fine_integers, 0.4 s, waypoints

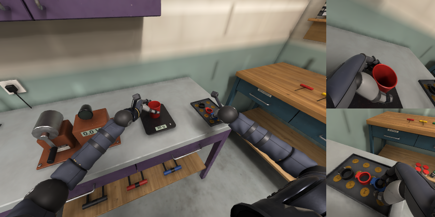R 505 -496 28, 54 6 -84, 12 -99 0, 8, tips 15 30 125, 15 63 126, 6 44 74, -10 40 66, -21 39 60. L 647 -181 78, 7 -87 -50, -100 -8 0, 80, tips 15 -1 125, 21 -95 126, 4 -97 125, -12 -97 122, -28 -97 106. Camera 130 -32 530, 71 -28 -65, -37 -93 0
50510,-49567,2779,-29767,-1734,-8756,796,1478,3036,12497,1516,6286,12560,616,4379,7431,-969,4033,6609,-2125,3914,5959,64749,-18141,7755,16545,-15230,9560,8031,1508,-67,12508,2098,-9522,12577,405,-9675,12525,-1244,-9693,12153,-2819,-9747,10593

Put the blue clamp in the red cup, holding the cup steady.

50456,-49551,1763,-29761,-1752,-8806,802,1475,3048,12497,1478,6357,12568,609,4362,7452,-974,4042,6551,-2098,3936,5963,64797,-19416,6991,16574,-15231,9590,8327,1512,252,12412,2097,-9610,12576,404,-9567,12525,-1251,-9689,12157,-2816,-9729,10601
